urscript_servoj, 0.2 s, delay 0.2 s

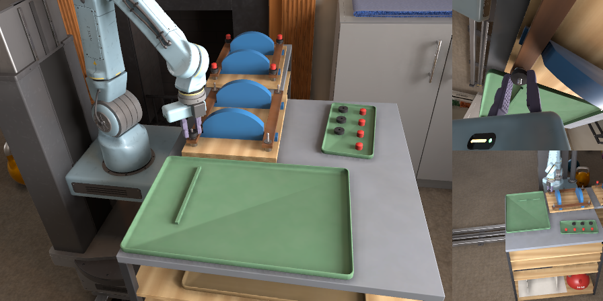R joints 20 -2 3 137 -14 52 19, 326 -81 64, 0 0 -100, 77 64 0, 25. Torso joints 239. Base. Camera 638 -971 654, -21 79 -58, 98 21 -6
servoj([0.3431, -0.0409, 0.0474, 2.3974, -0.2404, 0.9138, 0.3403])
rq_move(167)
set_torso([0.239])
set_base([0.000, 0.000, 0.0000])

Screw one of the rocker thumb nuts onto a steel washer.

servoj([0.3794, -0.0262, 0.0435, 2.3849, -0.2329, 0.9043, 1.1201])
rq_move(253)
set_base([0.000, 0.000, -0.0001])
